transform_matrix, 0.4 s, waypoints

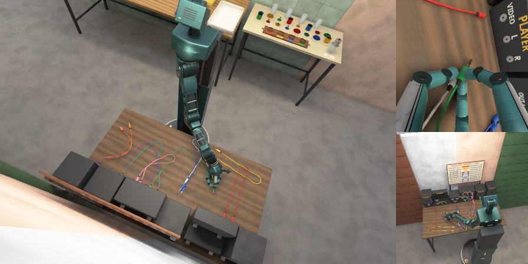R 473 407 25, 71 32 -63, 64 -66 39, 14, tips 0 -17 152, 11 6 150, -15 8 153. Base. Camera 870 305 1374, -47 -10 -88, -39 91 11
matrix: 0.293 0.638 0.712 0.473 0.677 -0.664 0.316 0.407 0.675 0.390 -0.627 0.025; gripper: 0.014; thumb: 0.000 -0.017 0.152; index: 0.011 0.006 0.150; middle: -0.015 0.008 0.153
base: 0.000 0.000 0.000

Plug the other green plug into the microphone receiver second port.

matrix: 0.297 0.640 0.709 0.472 0.680 -0.662 0.313 0.406 0.670 0.389 -0.632 0.022; gripper: 0.012; thumb: 0.000 -0.013 0.152; index: 0.015 0.008 0.152; middle: -0.012 0.007 0.153
